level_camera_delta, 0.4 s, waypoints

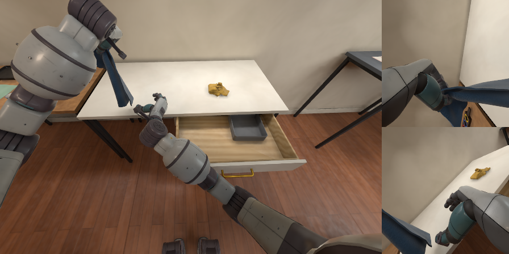R -223 459 513, -70 31 65, 68 1 73, 83, tips 21 7 153, 30 110 155, 6 110 155. L -378 242 615, -74 62 27, -26 10 -96, 4, tips 21 -34 154, 29 -59 154, 8 -59 153. Base. Camera 747, 0 80 61, 100 0 0

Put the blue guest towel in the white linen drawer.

R384486475500531500521t500490500i500509500m500510500 L500500500500500500496t505459484i499523488m499510494 B500500500
